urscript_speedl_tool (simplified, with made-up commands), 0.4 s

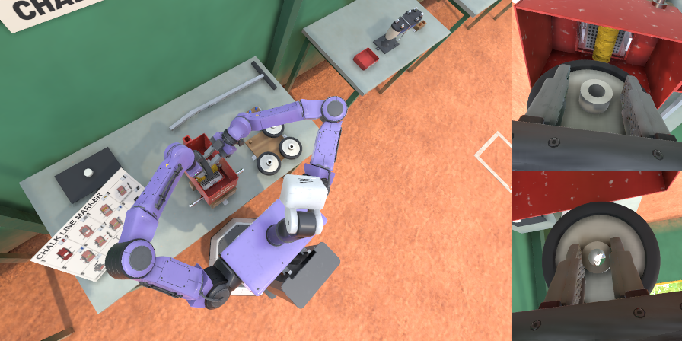R -39 1021 385, -61 62 -50, 63 -1 -78, 29. L -78 1024 353, 21 97 16, -63 1 78, 55. Base. Camera 1321, 14 93 32, 99 -15 0

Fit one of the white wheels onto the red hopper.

right: speedl(in_tool([0.000, 0.000, 0.000, 0.00, 0.00, 0.00]), a=5)
right: rq_move(255)
left: speedl(in_tool([0.000, 0.000, 0.001, 0.00, 0.00, 0.00]), a=5)
left: rq_move(213)
set_base([0.000, 0.000, 0.000])
